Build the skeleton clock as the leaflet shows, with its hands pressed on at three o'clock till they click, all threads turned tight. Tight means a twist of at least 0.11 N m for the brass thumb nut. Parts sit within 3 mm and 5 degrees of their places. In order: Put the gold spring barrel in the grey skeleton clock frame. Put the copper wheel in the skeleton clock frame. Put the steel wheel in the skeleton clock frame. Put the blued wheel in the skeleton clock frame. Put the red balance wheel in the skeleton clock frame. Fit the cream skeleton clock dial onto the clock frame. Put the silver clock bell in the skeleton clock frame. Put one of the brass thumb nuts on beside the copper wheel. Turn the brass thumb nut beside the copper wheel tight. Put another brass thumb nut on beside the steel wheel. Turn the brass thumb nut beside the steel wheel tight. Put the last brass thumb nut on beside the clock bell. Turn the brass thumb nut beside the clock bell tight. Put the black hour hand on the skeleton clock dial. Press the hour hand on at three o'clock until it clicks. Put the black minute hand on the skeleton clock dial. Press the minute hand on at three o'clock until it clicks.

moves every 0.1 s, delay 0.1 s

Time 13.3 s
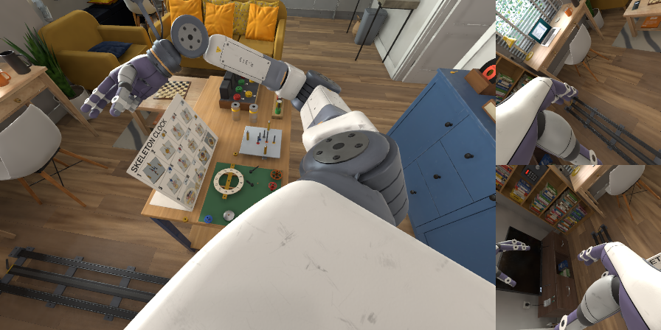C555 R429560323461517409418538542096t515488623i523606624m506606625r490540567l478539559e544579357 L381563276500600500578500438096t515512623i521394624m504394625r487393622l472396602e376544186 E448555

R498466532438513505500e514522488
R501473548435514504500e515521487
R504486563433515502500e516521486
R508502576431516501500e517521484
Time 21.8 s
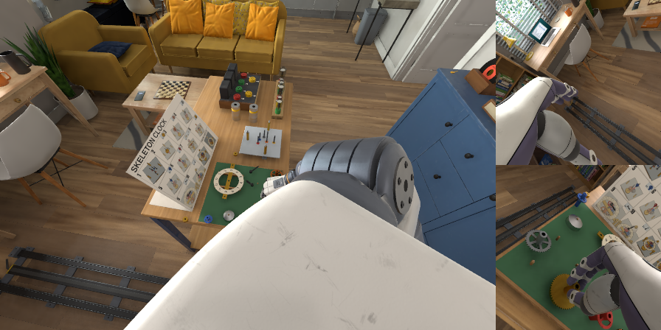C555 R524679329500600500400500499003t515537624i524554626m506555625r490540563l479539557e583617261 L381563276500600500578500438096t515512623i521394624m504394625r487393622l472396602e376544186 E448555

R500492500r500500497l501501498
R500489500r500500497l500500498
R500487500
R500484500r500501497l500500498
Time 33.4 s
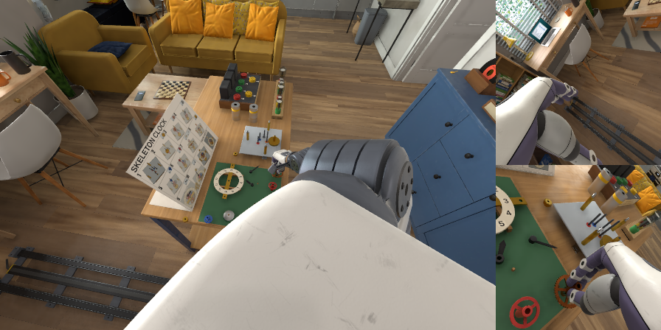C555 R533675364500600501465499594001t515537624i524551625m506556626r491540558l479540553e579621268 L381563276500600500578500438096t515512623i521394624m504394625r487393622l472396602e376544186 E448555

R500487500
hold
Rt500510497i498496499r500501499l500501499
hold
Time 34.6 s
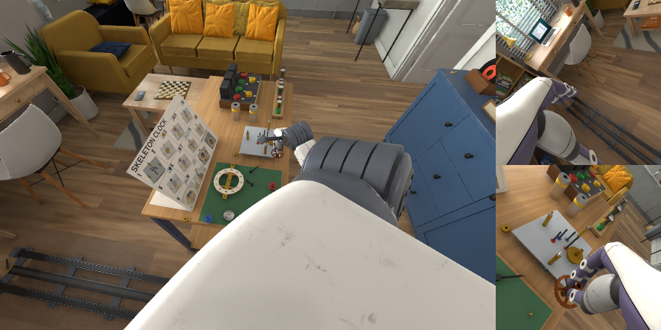C555 R530652376501600503494497600001t516537624i523552625m506556625r490543556l478541551e570627278 L381563276500600500578500438096t515512623i521394624m504394625r487393622l472396602e376544187 E448555

R490494551502519500500
R489498552502519500500
R489501551502518499500
R491502548502517499500
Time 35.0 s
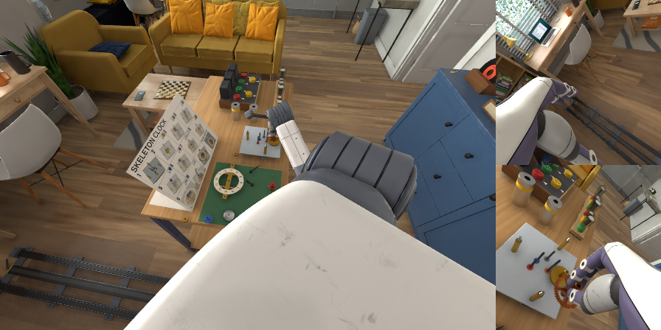C555 R526650397502600504521495598001t516538624i523552625m506556625r490543556l478541551e555631297 L381563276500600500578500438096t515512623i521394624m504394625r487393622l472396602e376544186 E448555

R492505542502515500500
R494508529502511500500
R496511517502507500500
R498508507
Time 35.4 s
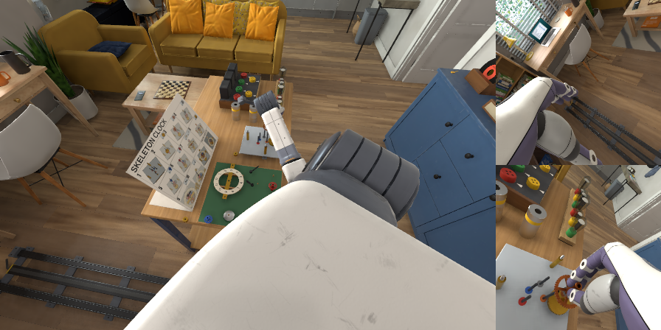C555 R524652412504600506539493592001t516538624i523552625m506556625r490543556l478541551e543628311 L381563276500600500578500438096t515512623i521394624m504394625r487393622l472396602e376544186 E448555

R499503502501501500500t499510497i499495498
hold
hold
R501503499
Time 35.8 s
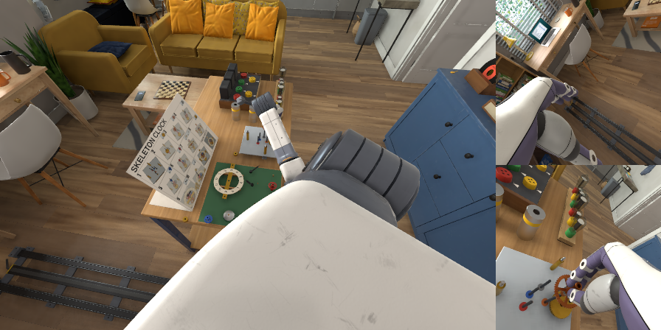C555 R523654413504600507540492591001t515538624i524551625m506556626r490543556l478541551e541628312 L381563276500600500578500438096t515512623i521394624m504394625r487393622l472396602e376544186 E448555

R501506499501500500500
R501506499
R500505500
R500504500
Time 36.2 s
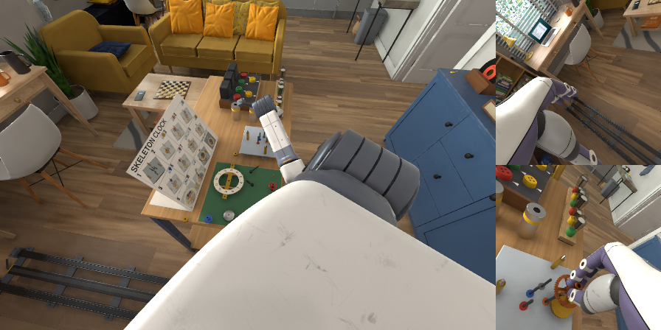C555 R524656413504600508540491591001t515538624i524551625m506556626r490543556l478541551e541629311 L381563276500600500578500438096t515512623i521394624m504394625r487393622l472396602e376544186 E448555

R500504500
hold
R500501500
hold
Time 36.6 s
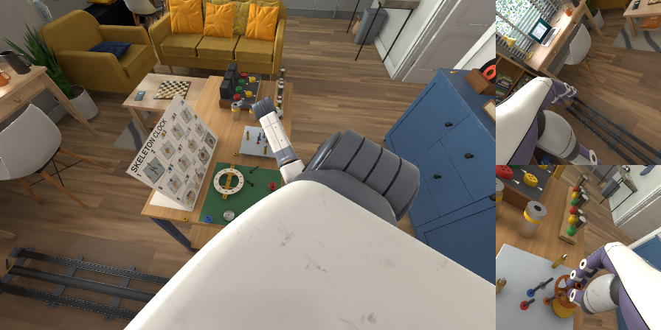C555 R524657413504600508540491591001t515538624i524551625m506556626r490543556l478541551e541629311 L381563276500600500578500438096t515512623i521394624m504394625r487393622l472396602e376544186 E448555

hold
hold
R500509500
R500520500
R500529500
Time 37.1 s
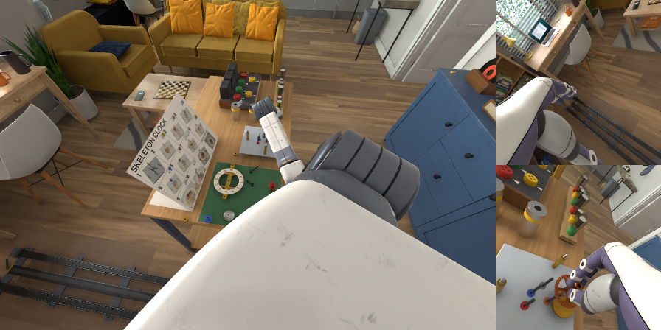C555 R524658413504600508540491591001t515538624i524551625m506556626r490543556l478541551e541629310 L381563276500600500578500438096t515512623i521394624m504394625r487393622l472396602e376544186 E448555

R500530500e501501496
R500527500i499497499m500492497e502501497
R500521500
R500515500
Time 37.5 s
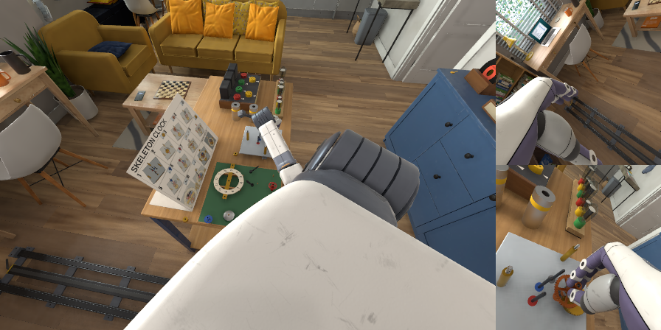C555 R524670413504600507540492591001t515538624i524551625m506556626r490543556l478541551e541630309 L381563276500600500578500438096t515512623i521394624m504394625r487393622l472396602e376544186 E448555

R500511500
R500506500
hold
hold
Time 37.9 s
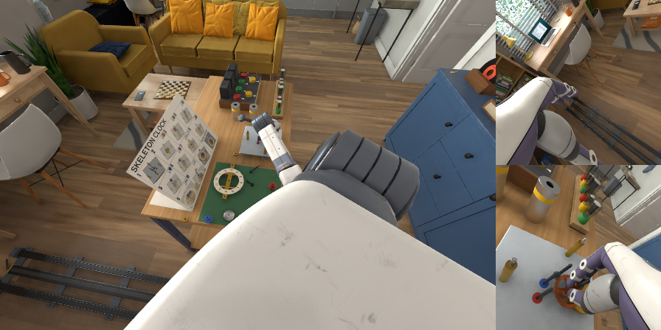C555 R524674413504600508540491591001t515538624i524551625m507556626r490543556l478541551e541630308 L381563276500600500578500438096t515512623i521394624m504394625r487393622l472396602e376544186 E448555

hold
Rt500505498i499499499m499496498
Rt500499500i500499500m500499500
Rt500498500i500502500m500502500
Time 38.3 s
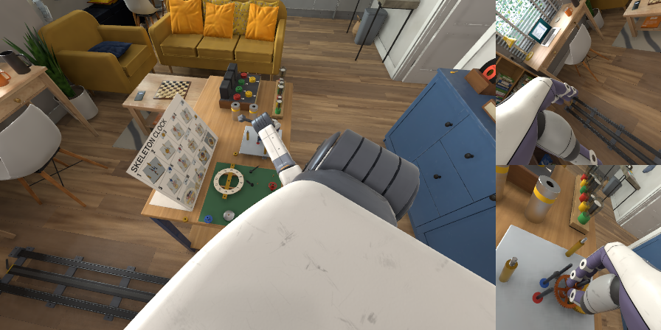C555 R524675413504600508540491591002t515537624i524551625m506556626r490543556l478541551e541630308 L381563276500600500578500438096t515512623i521394624m504394625r487393622l472396602e376544186 E448555

Rt500496500i500504500m501504500
Rt500490500i501515501m500510499r500499502l500499501
Rt500489500i500519500m500513499r500497503l501497503
Rt500493500i499513499m500508499r500498506l501498505
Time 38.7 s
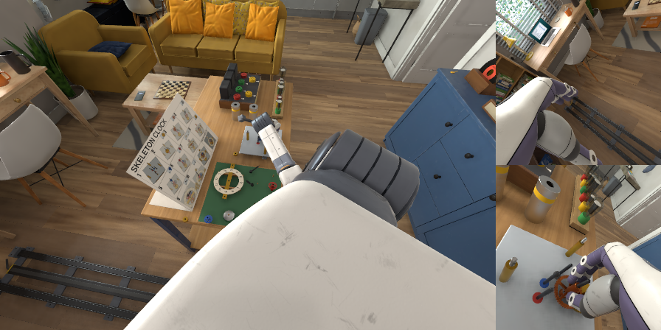C555 R524675413504600508540491591018t515530624i525561626m507564626r490542557l478541552e541630308 L381563276500600500578500438096t515512623i521394624m504394625r487393622l472396602e376544186 E448555

Ri499504500m500502500r500499504l500499503
Rr500500503l500500502
Rr500500502l501499502
Rr500500502l501500502
R500499500r500500502
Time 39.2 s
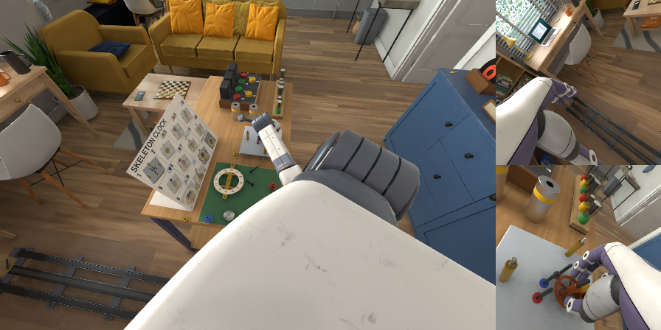C555 R524674413504600508540491591029t515525624i524568626m507569626r490540563l479538557e541630308 L381563276500600500578500438096t515512623i521394624m504394625r487393622l472396602e376544186 E448555

Rr500500502l500500502
R500499500r500500502
R500493500
R500481499500499500500r500500501l500501501
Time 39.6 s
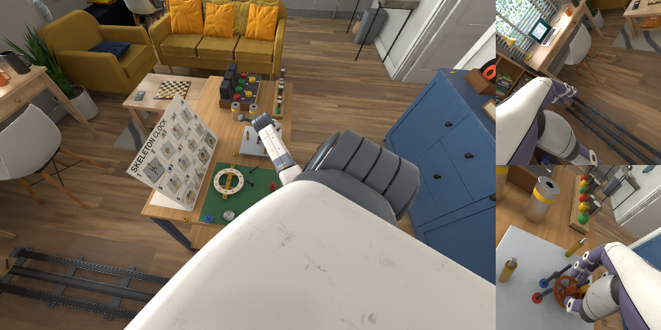C555 R524674413504600508540491591029t515525624i524568626m507569626r490540565l479538559e541630308 L381563276500600500578500438096t515512623i521394624m504394625r487393622l472396602e376544186 E448555

R500466497500497500500
R499455493499493500500
R499451486499490500500
R498452477498489500500
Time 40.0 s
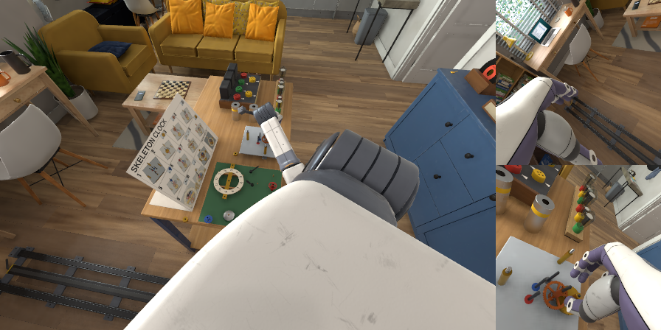C555 R523660411503600508534492594028t515525624i524568626m507569626r490540566l479539560e543630308 L381563276500600500578500438096t515512623i521394624m504394625r487393622l472396602e376544186 E448555

R497458467498489500500
R496464459498489499500e520501483
R494471454499489499500e520502478
R491476451498487500500e519502476
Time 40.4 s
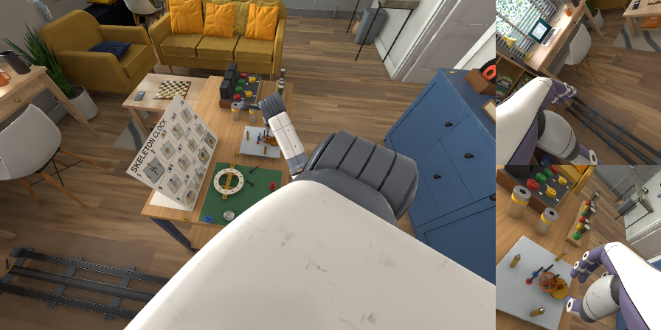C555 R522643397503600506520493598028t515525624i524568626m507569626r490540566l479539560e551630304 L381563276500600500578500438096t515512623i521394624m504394625r487393622l472396602e376544186 E448555

R488483452498485500500
R484489458497483500500
R480496462497482500500
R478502462497481500500
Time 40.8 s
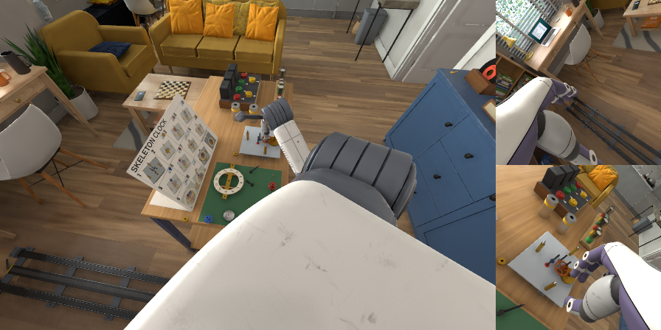C555 R517636379502600505498495600028t515525624i524568626m507569626r490540566l479539560e557630295 L380563276500600500578500438096t515512623i521394624m504394625r487393622l472396602e376544186 E448555

R478510459498482501500
R479516454498484501500
R481522452498486501500
R483526454499488500500e523491465
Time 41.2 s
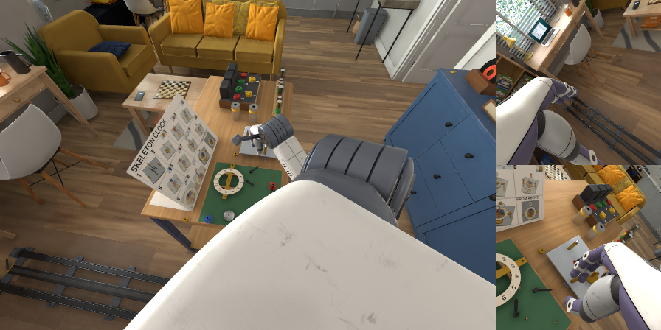C555 R508641361501600503474498597028t515525624i524568626m507569626r490540566l479539560e562630283 L381563276500600500578500438096t515512623i521394624m504394625r487393622l472396602e376544186 E448555

R486531457499489500500e530486470
R489536460499490501500e529484471
R496537461499491501500e532479474
R505534459499493501500e533475471
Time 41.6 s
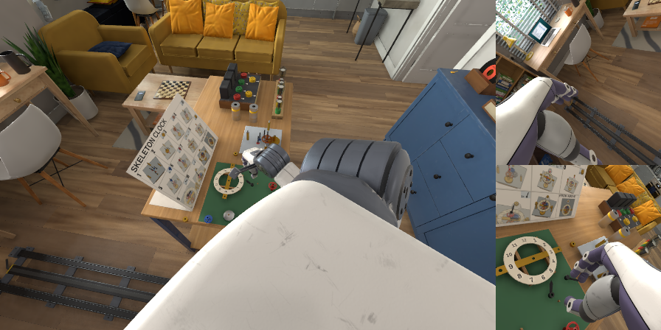C555 R502654344500600502460499592028t515525624i524568626m507569626r490540566l479539560e572626270 L381563276500600500578500438096t515512623i521394624m504394625r487393622l472396602e376544186 E448555

R513528456499494500500e535469470
R516522452499496500500e534465470
R516518451500497501500e533461475
R515518450499497501500e527463473
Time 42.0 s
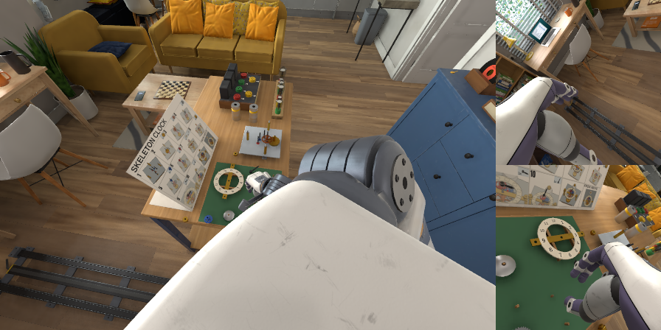C555 R507665326501600501453499588028t515525624i524568626m507569626r490540566l479539560e586614258 L381563276500600500578500438096t515512623i521394624m504394625r487393622l472396602e376544186 E448555

R513517454499496500500e521468478
R510515463499497500500e515475484
R507511475500498500500e511483493
R504506488
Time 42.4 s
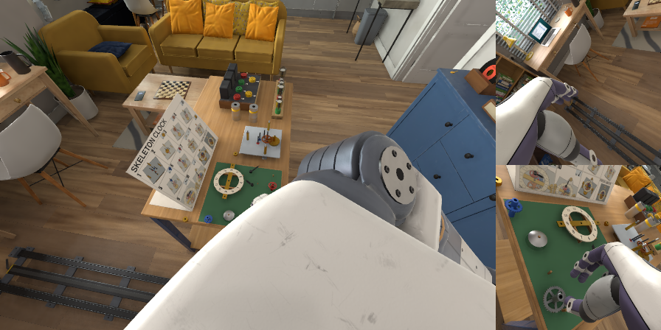C555 R512671309500600500449499586028t515525624i524568626m507569626r490540566l479539560e595601249 L381563276500600500578500438096t515512623i521394624m504394625r487393622l472396602e376544186 E448555

R501501497
hold
hold
R499508500
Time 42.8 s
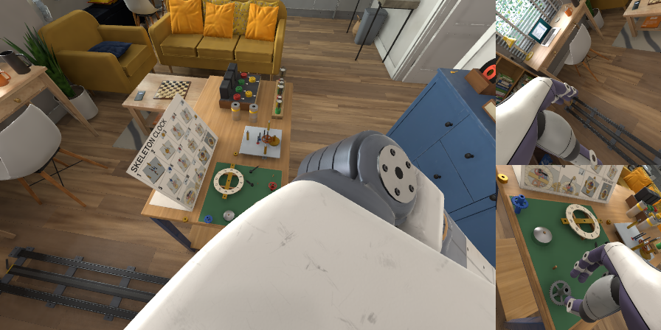C555 R513671307500600501449499586028t515525624i524568626m507569626r490540566l479539560e596599248 L381563276500600500578500438096t515512623i521394624m504394625r487393622l472396602e376544186 E448555

R499515500
R499517500e497506504
R500514501e500504508
R500511501e502503510
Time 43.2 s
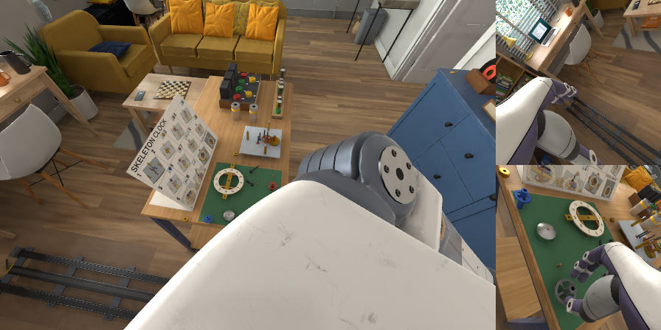C555 R513677307500600501449499586028t515525624i524568626m507569626r490540566l479539560e595601249 L381563276500600500578500438096t515512623i521394624m504394625r487393622l472396602e376544186 E448555

R500508500e502502508
R500504500
hold
hold
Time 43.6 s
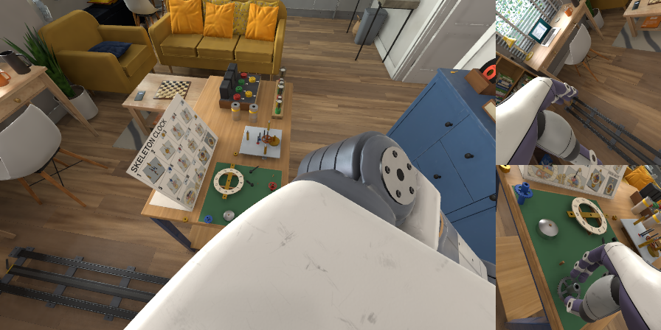C555 R513680307500600501449499586028t515525624i524568626m507569626r490540566l479539560e595601252 L381563276500600500578500438096t515512623i521394624m504394625r487393622l472396602e376544186 E448555

hold
Rt500505500i500494500m500494500
hold
Rt500505500i500493500m500494500
Rt500504500i500493500m500494500
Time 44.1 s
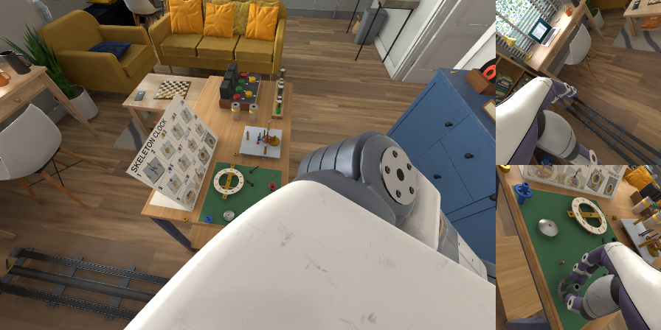C555 R513680307500600501449499586019t515529624i524563626m507563626r490540566l479539560e595601252 L381563276500600500578500438096t515512623i521394624m504394625r487393622l472396602e376544186 E448555

Rt500504500i500493500m500494500
Rt500504500i500493499m500494499
Rt500504500i500493499m500494499
Rt500504500m500495500
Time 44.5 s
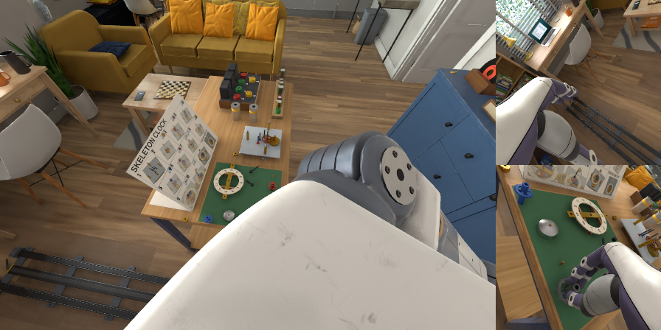C555 R513680307500600501449499586007t515534624i524555626m507556625r490540566l479539560e595601252 L381563276500600500578500438096t515512623i521394624m504394625r487393622l472396602e376544186 E448555

Rt500501500i500499500m499500500
Rt500506498i499498499m499499499r500500499l500500499
Rt501509497i499497498m500498498r500500497l501500497
R500501500t501507497
